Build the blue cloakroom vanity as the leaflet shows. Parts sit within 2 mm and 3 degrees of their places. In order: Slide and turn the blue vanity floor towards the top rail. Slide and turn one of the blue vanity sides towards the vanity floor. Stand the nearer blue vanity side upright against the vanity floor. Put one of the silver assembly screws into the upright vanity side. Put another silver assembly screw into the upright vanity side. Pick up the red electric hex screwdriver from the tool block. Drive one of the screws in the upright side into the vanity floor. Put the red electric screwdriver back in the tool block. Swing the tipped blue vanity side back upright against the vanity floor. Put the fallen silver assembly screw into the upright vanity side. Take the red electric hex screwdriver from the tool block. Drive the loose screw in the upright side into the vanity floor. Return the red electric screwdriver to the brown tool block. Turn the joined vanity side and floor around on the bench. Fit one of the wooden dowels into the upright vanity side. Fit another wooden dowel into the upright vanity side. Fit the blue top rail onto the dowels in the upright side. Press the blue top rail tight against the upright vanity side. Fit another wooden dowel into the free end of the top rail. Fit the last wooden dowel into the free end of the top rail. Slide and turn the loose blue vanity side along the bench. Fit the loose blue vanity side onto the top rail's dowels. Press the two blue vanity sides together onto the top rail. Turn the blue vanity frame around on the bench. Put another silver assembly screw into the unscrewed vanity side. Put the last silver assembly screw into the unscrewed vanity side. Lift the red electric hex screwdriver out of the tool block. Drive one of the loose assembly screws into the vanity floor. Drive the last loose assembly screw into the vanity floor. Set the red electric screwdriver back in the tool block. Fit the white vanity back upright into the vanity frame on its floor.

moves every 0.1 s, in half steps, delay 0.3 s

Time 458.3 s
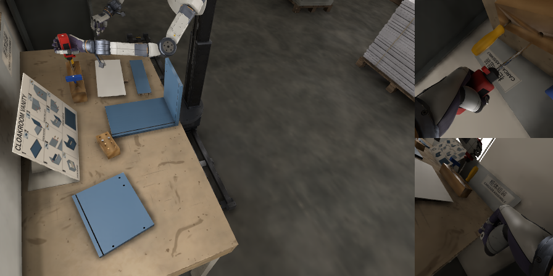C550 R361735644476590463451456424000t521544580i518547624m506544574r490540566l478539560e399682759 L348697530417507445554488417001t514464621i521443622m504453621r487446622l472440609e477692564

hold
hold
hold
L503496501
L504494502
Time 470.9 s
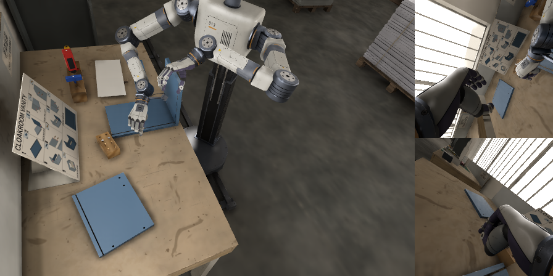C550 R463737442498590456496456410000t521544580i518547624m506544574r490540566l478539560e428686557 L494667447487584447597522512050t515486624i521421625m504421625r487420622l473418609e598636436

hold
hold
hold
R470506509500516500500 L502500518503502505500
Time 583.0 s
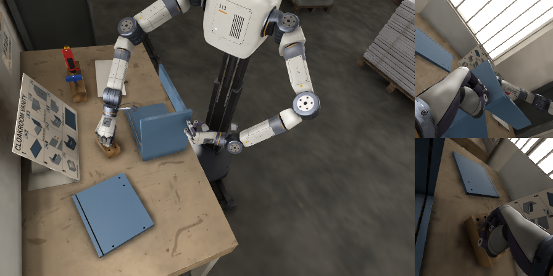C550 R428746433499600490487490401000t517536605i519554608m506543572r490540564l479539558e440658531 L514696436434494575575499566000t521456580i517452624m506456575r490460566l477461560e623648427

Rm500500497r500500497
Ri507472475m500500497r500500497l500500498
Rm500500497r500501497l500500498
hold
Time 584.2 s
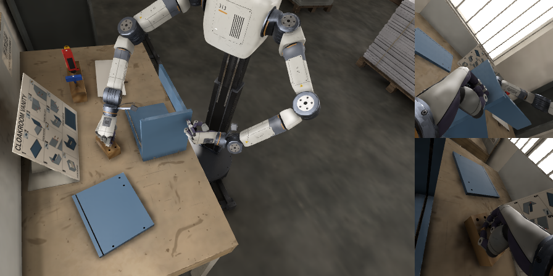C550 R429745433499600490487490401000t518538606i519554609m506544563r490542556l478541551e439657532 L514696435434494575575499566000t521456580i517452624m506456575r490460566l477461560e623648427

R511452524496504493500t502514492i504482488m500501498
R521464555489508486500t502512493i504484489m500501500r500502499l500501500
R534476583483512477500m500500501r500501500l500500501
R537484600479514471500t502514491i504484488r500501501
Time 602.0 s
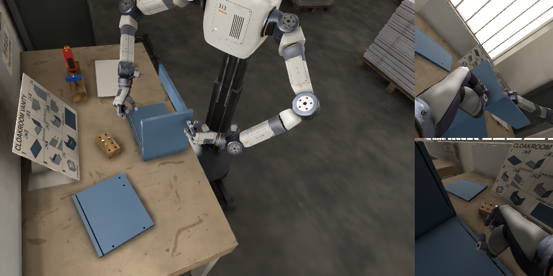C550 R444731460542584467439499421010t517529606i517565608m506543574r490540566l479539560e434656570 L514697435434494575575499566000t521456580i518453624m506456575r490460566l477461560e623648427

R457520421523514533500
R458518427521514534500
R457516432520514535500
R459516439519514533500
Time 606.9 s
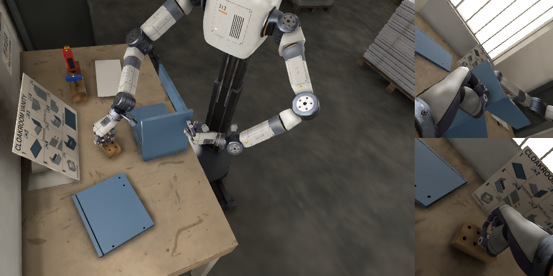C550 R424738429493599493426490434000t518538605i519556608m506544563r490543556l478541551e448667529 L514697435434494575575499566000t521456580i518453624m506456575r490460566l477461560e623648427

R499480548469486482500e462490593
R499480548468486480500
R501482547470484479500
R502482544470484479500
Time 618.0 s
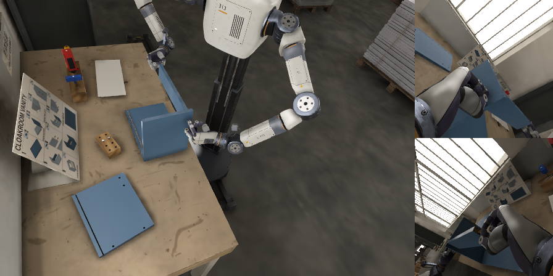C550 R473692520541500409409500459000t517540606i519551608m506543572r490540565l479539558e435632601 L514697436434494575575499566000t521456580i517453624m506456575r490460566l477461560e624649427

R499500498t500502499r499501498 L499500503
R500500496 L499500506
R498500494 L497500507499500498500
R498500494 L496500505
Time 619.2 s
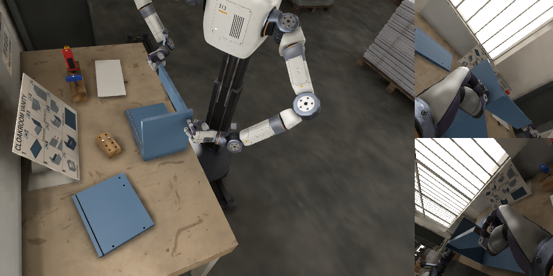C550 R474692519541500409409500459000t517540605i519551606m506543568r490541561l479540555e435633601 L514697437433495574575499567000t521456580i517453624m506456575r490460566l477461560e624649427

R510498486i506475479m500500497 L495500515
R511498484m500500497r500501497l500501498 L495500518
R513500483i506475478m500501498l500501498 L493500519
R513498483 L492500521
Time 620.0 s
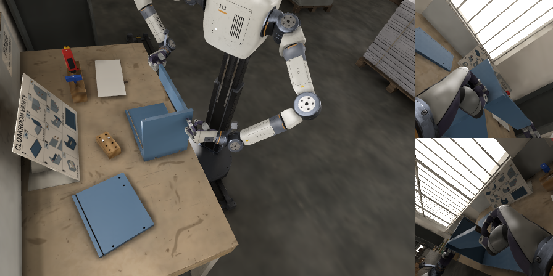C550 R475692517541501409409500459000t517542605i520551606m507545563r490543556l478542551e435634601 L514697437432494574574499568000t521456580i517451625m506456575r490460566l477461560e625649428

L489500524i500501500
hold
Rr500501499
Li500502499
R509500485 L490500521
R509500487 L492500517
R506500491 L496500512i499500500
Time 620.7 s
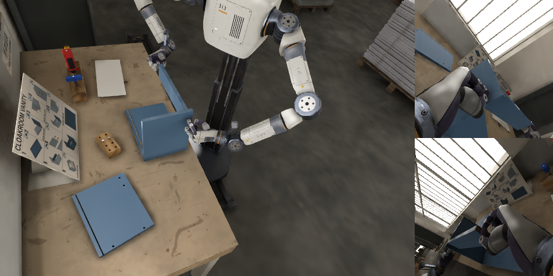C550 R475692517541501409409500459000t517542605i520552606m507545563r490543556l478542551e435634601 L514697437432495573573499568000t521456580i517451625m506456575r490460566l477461560e625649428

R504500495t505526479i506475479 L499500506
R502500496500500500500t504518487i504482487m500500502r500499502l500499501 L500500500
R502500499t501502497i500499497m500498504r500499503l501499503 L502500496i500503499
Rt500489502i498512501m500499509r500498508l501498507 L504500491i500504499
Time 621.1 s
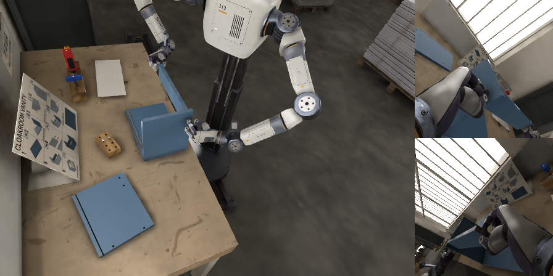C550 R475692517541501409409500459000t517542605i519552606m507545563r490543556l478542551e435634601 L514696437433494574574499567000t521456580i517450625m506456575r490460566l477461560e625649428

R499502503t500487503i498514502m500499505r500499505l501498506 L506498484497498499500i500503499
R495500510i498511502m500500503 L511494469494494494500i500501500e510480494
R491500523t500495500m500500502r500500502l500500502 L518490453491492489500i500499501e518468491
R487494539i500501500m500500504 L526484429488488484500e527454490
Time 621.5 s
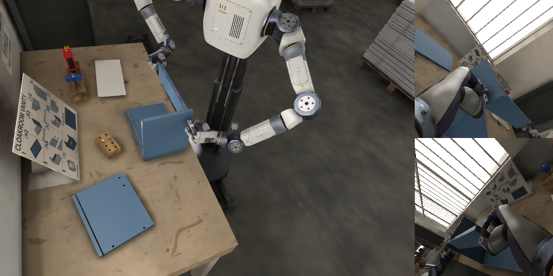C550 R475692517541501409409500459003t517534607i518561607m507543570r490541562l479539557e435634601 L515696436433495574575499567000t521456580i517454624m506456575r490460566l477461560e625648427

R486490552r500500502 L531482411483484480500
R492482566 L536478397481480477500
R497476573r500499501 L536478392479480475500
R499474565r500499501 L537478391478480473500
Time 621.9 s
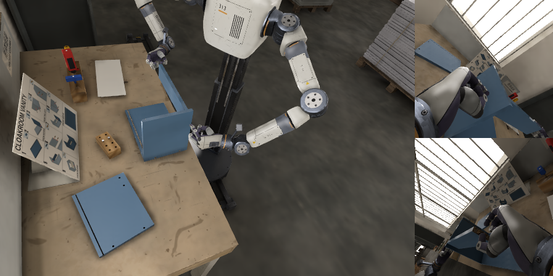C550 R472691524541501409409500459010t517529607i518565608m507543574r490541564l478539559e435629602 L519694422428508569569498573000t521456580i518454624m506456575r490460566l477461560e630640426

R499480548 L535476390478480473500
R499490524 L536478392478480473500
L532478397479482475500
L528482414483484480500
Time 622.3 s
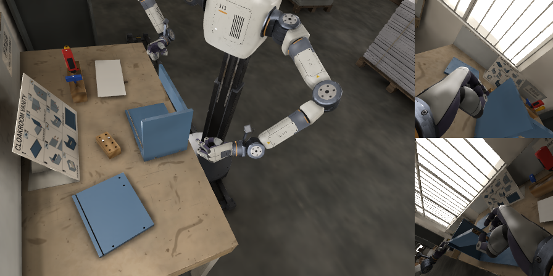C550 R472686537541501409409500459010t517529607i518565608m507543574r490540566l478539559e434622603 L526691400422531555557498582000t521456580i518454624m506456575r490460566l477461560e635629425

L520486435486488485500
L511494465493492493500
hold
L500500500
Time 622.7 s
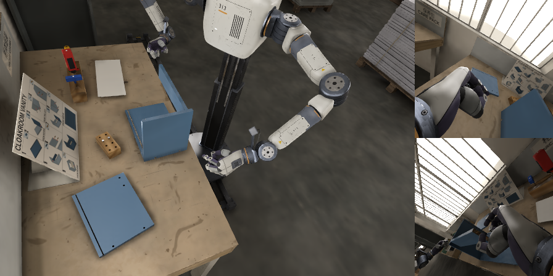C550 R472686538541501409409500459010t517529607i518565608m507543574r490540566l478539559e434622603 L532688382423547542548501588000t521456580i518454624m506456575r490460566l477461560e635622424

hold
hold
B501500498
B502502491
B503505481
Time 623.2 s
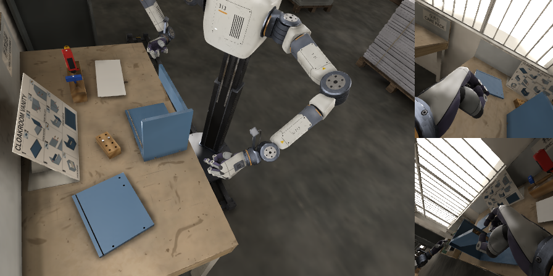C550 R472686538541501409409500459010t517529607i518565608m507543574r490540566l478539559e434622603 L532687380422549540547502588000t521456580i518454624m506456575r490460566l477461560e635622424

B505508470
B507511461
B509514452
B511516444
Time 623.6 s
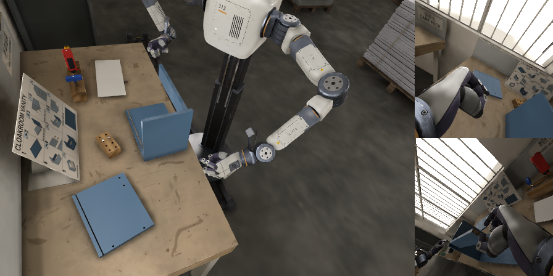C550 R472686541536501407407500464010t517529607i518565608m507543574r490540566l478539559e438622608 L525687380424549544551502586000t521456580i518454624m506456575r490460566l477461560e630622418

B511519436
B510522430
B511524424
B511526421
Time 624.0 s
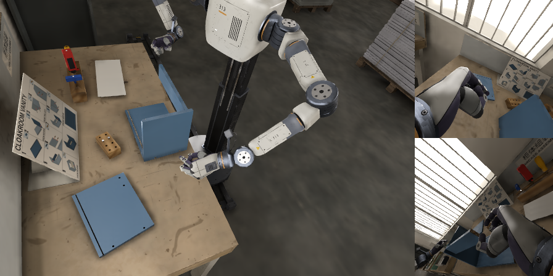C550 R476686548521501402402500479010t517529607i518565608m507543574r490540566l478539559e453622620 L503687381432549555564502577000t521456580i518454624m506456575r490460566l477461560e613622402

B509528418
B507528418
B506529416
B504529418
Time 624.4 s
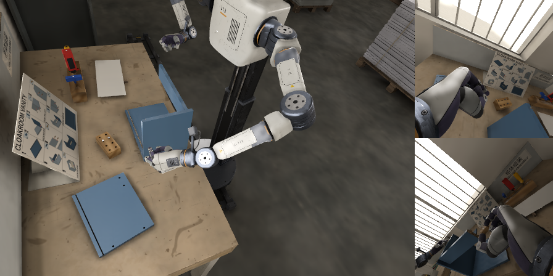C550 R486686558499501400400500501010t517529607i518565608m507543574r490540566l478539559e479622633 L474687389447549569580502560000t521456580i518454624m506456575r490460566l477461560e585622385

B502528421
B500526424
B498524430
B498522435
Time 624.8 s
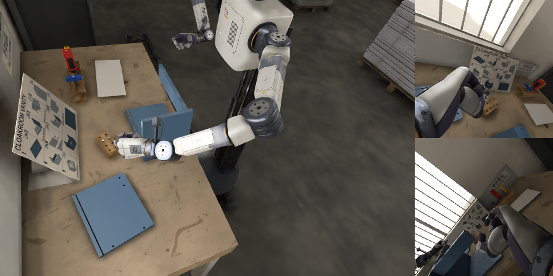C550 R501686566475501403403500525010t517529607i518565608m507543574r490540566l478539559e512622641 L448687406465548580592502539000t521456580i518454624m506456575r490460566l477461560e556622375

B498519442
B497516451
R498500501 B496513459
B497510469
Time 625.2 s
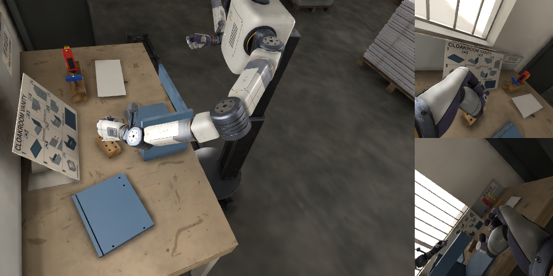C550 R516686571457501410410500543010t517529607i518565608m507543574r490540566l478539559e541622642 L434687424481548585598502521000t521456580i518454624m506456575r490460566l477461560e533622373

B498506479
B499503489
hold
hold
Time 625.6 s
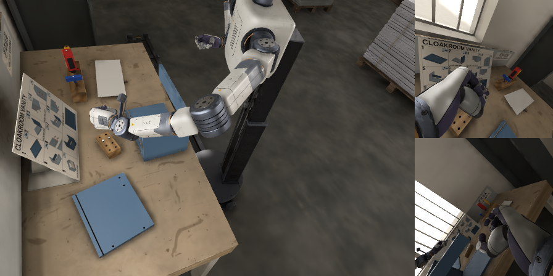C550 R525686573448501415415500552010t517529607i518565608m507543574r490540566l478539559e557622641 L429687434489548587599502511000t521456580i518454624m506456575r490460566l477461560e523622374

hold
hold
hold
R500504500 L500504500
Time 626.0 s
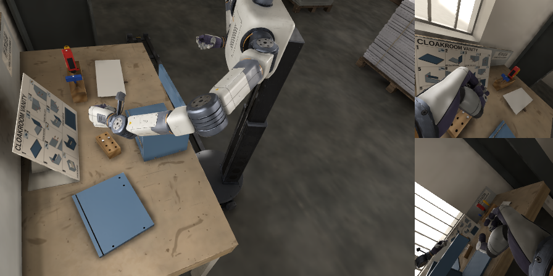C550 R525686574447501415415500553010t517529607i518565608m507543574r490540566l478539559e558622641 L428687435490549587599502511000t521456580i518454624m506456575r490460566l477461560e522622374

R500514500e500514500 L500514500e500514500
R500530500e500530500 L498530501e500530500
R500544500e500544500 L500544500e500544500
R500552500e502552499 L500554500e498550501
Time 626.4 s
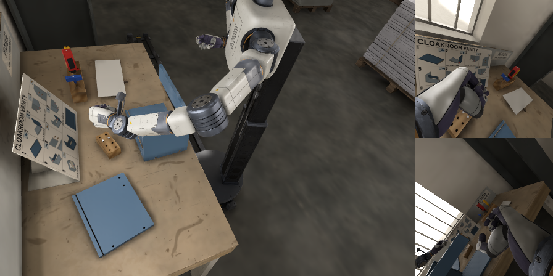C550 R525687574448501415415500552010t517529607i518565608m507543574r490540566l478539559e558623641 L428688435490549587599502511000t521456580i518454624m506456575r490460566l477461560e522623374

R500556500e502554499 L500556500e498552501
R500552500e500552500 L500552500e498550501
R499548498e500548500 L500546500e500548500
R500544500e500544500 L500544500e500546500
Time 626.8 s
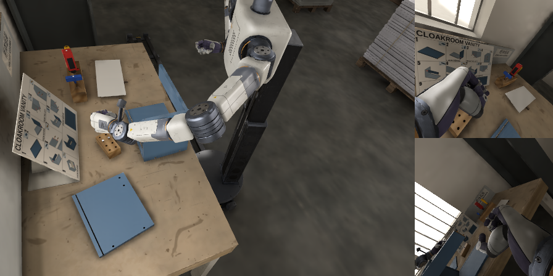C550 R525697574448501415415500552010t517529607i518565608m507543574r490540566l478539559e558633641 L428699435490549587599502511000t521456580i518454624m506456575r490460566l477461560e521632374

R500544500e500542500 L500544500e500544500
R500540500e500540500 L500542500e500542500
R500540500e500540500 L500540500e500540500
R500538500e500540500 L500538500e500540500
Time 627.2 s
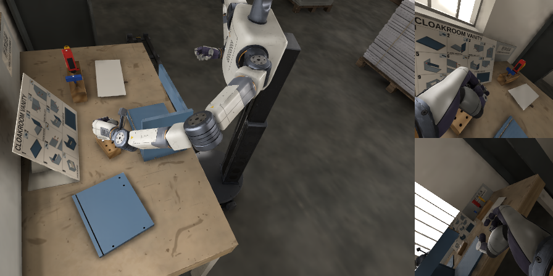C550 R525707574448501415415500552010t517529607i518565608m507543574r490540566l478539559e558642641 L428708435490549587599502511000t521456580i518454624m506456575r490460566l477461560e522642374

R500540500e498540501 L500538500e502540499
R500538500e498540501 L500538500e502540499
R500530500e498532501 L500532500e502536496
R500518500 L500518500
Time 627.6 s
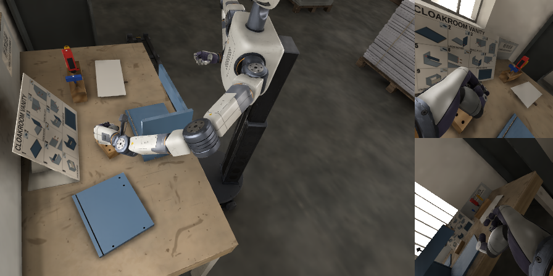C550 R525715573448501415415500553010t517529607i518565608m507543574r490540566l478539559e558650641 L428716435490549587599502511000t521456580i518454624m506456575r490460566l477461560e522650374

hold
hold
hold
hold
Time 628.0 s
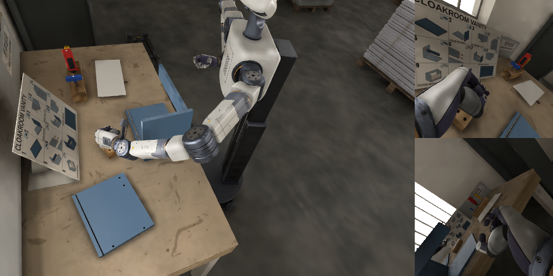C550 R525719573447501415415500553010t517529607i518565608m507543574r490540566l478539559e558654641 L428720435490548587599502511000t521456580i518454624m506456575r490460566l477461560e522655374

L501502497
L503502482494498499500
L507504458488494496500
L507506429479490492500
L507508410473486491500
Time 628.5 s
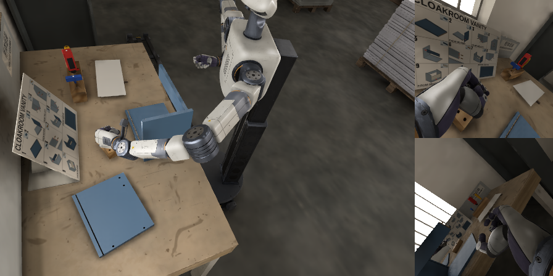C550 R525719573447501415415500553010t517529607i518565608m507543574r490540566l478539559e558655641 L428720435490549587599502511000t521456580i518454624m506456575r490460566l477461560e522654374

R500500500 L501510400468484494500
L493514400467482497500
L484516404468478499500
L478516410469478503500
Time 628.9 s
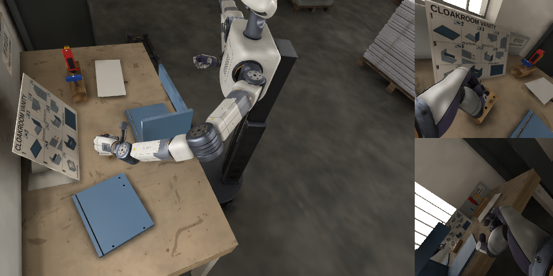C550 R525719573447501415415500553010t517529607i518565608m507543574r490540566l478539559e558655641 L429722420486562577598500518000t521456580i518454624m506456575r490460566l477461560e526647371

L474516415470478505500
L471520417468478506500
L469520420468478506500
L470524422467480507500
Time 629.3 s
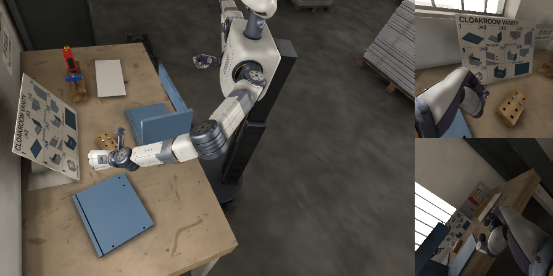C550 R525719574447501415415500553010t517529607i518565608m507543574r490540566l478539559e558655641 L425726400475577559595506532000t521456580i518454624m506456575r490460566l477461560e527645370

L471524421468484509500
L474526422466488510500
L477526422463492509500
L482528424462494507500
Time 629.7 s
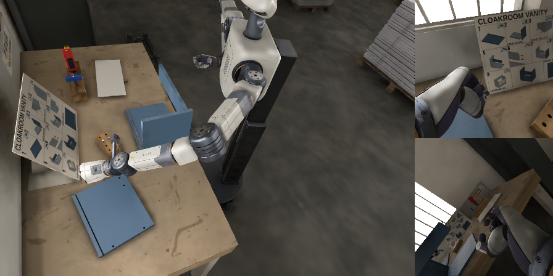C550 R525719574447501415415500553010t517529607i518565608m507543574r490540566l478539559e558655641 L418730383465586537589518542000t521456580i518454624m506456575r490460566l477461560e526651371

L488528425463498509500
L493528429465502508500
L497530431463506509500
L500526436465508508500
